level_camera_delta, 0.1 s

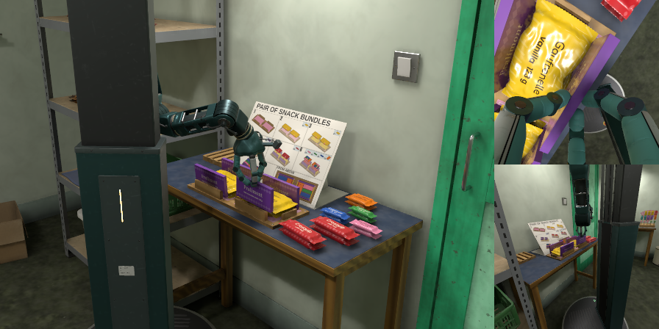R 21 611 1519, 11 99 -3, -75 6 -66, 15, tips 0 -17 153, 13 7 152, -13 7 152. Base. Camera 730, 0 34 94, 100 -1 0

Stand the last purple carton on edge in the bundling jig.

R499515500500500500485t500509496i498495499m502495499 B500500500
